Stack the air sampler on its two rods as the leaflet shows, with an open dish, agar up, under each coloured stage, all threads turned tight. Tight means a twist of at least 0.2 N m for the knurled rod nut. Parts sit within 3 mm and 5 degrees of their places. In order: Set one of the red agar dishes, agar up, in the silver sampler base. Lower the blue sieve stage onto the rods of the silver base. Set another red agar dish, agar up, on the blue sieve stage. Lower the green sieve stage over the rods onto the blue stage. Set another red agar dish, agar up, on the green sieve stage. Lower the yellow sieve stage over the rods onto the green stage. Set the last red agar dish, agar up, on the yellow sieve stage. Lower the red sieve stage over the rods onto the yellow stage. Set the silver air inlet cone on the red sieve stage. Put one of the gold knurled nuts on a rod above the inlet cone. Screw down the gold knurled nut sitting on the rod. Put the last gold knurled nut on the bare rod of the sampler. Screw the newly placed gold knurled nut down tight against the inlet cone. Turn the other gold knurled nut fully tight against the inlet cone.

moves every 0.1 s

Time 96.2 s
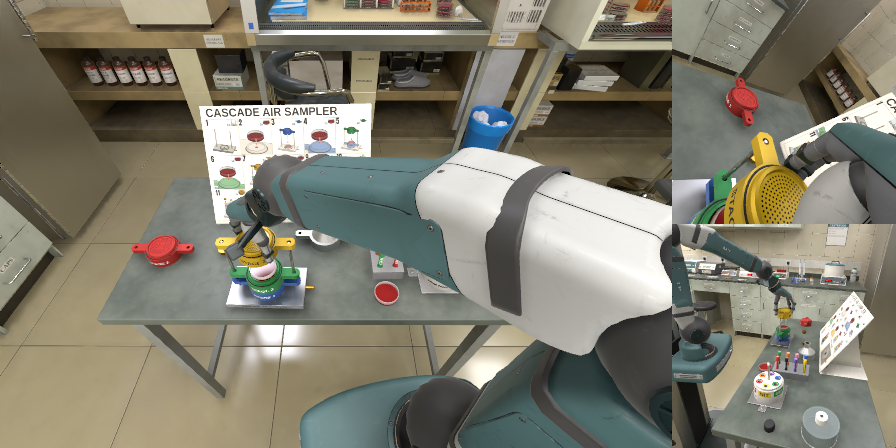C548 R463615338500600501430499571072t515505625i520592628m504592625e544533260 E490548

R500509500
R500520500
R500529500
R500532500
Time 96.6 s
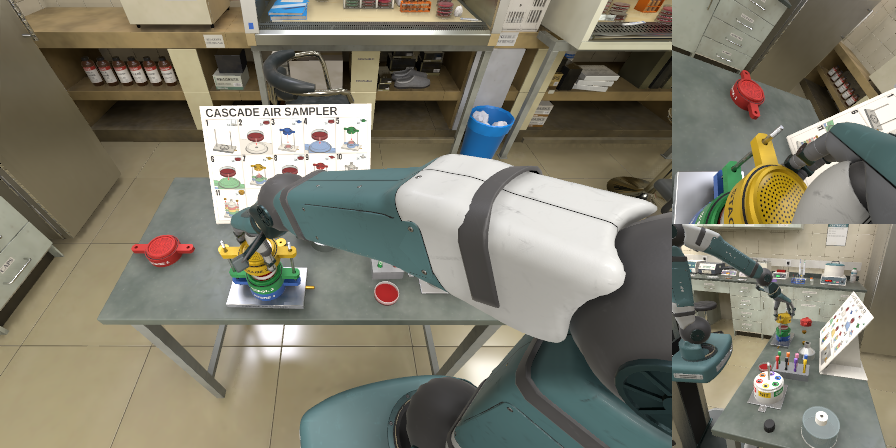C548 R464624339500600501430500571072t515505625i520593628m504592625e542533263 E490548

R500529499
R500522499
R500514499
R500510500
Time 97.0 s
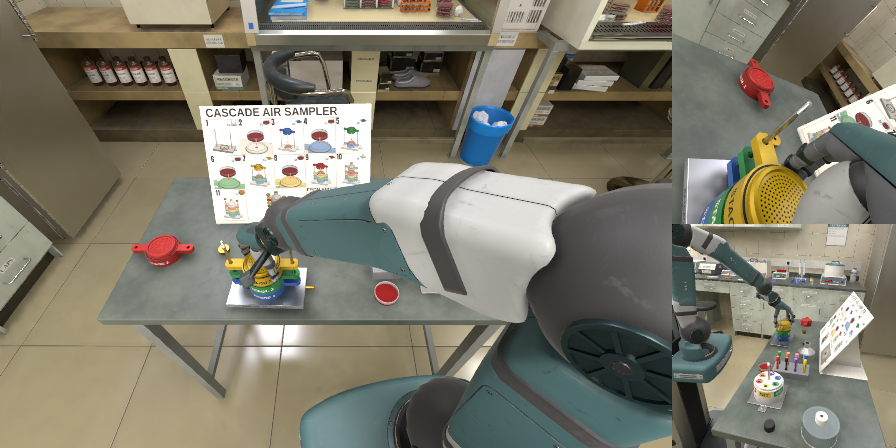C548 R464633338500600501430499571072t515505625i520593628m504592625e539533266 E490548

hold
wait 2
R500500499t500530497i499487501m501486499
Rt500510500i500496501m500495500
R500500500t500499500i500501500m500501500
